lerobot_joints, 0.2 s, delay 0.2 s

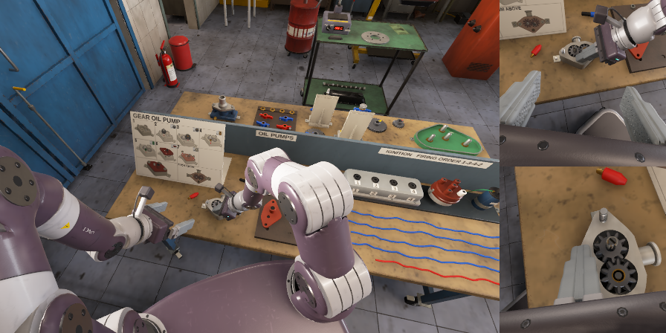R joints -8 39 74 55 118 35 15, 456 -22 58, 36 55 -75, 84 -54 0, 0. L joints 6 3 38 134 121 40 6, 357 95 283, 45 -51 -73, -75 -66 -1, 94. Torso joints 853. Base. Camera 12 -22 901, 58 -18 -79, -30 -95 0
{"right_j1.pos": -7.7, "right_j2.pos": 38.8, "right_j3.pos": 74.4, "right_j4.pos": 55.3, "right_j5.pos": 118.3, "right_j6.pos": 34.7, "right_j7.pos": 15.3, "right_grip.pos": 0, "left_j1.pos": 5.6, "left_j2.pos": 2.7, "left_j3.pos": 37.5, "left_j4.pos": 134.4, "left_j5.pos": 121.1, "left_j6.pos": 40.0, "left_j7.pos": 6.0, "left_grip.pos": 100, "t1.pos": 852.6, "forward.pos": 0.0, "left.pos": 0.0, "turn_left.pos": 0.0}

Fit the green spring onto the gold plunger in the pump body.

{"right_j1.pos": -7.9, "right_j2.pos": 30.6, "right_j3.pos": 86.1, "right_j4.pos": 46.8, "right_j5.pos": 111.4, "right_j6.pos": 32.0, "right_j7.pos": 23.6, "right_grip.pos": 30, "left_j1.pos": 5.6, "left_j2.pos": 3.6, "left_j3.pos": 35.9, "left_j4.pos": 135.5, "left_j5.pos": 121.5, "left_j6.pos": 40.2, "left_j7.pos": 5.5, "left_grip.pos": 100, "t1.pos": 851.8, "forward.pos": 0.0, "left.pos": 0.2, "turn_left.pos": 0.0}
